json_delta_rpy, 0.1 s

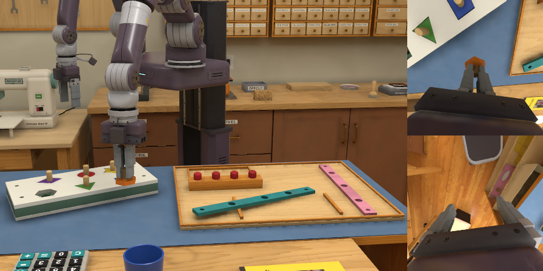R 324 -132 167, 0 0 -100, 0 100 0, 94. L 434 479 108, 4 5 -100, -66 75 1, 13. Base. Camera 925 1455 501, -57 -77 -27, -80 60 0

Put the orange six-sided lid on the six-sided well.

{"left": {"position": {"x": 18.7, "y": -15.2, "z": -0.2}, "rotation": {"roll": -0.1, "pitch": 0.1, "yaw": -0.6}, "grip": 0.00}}
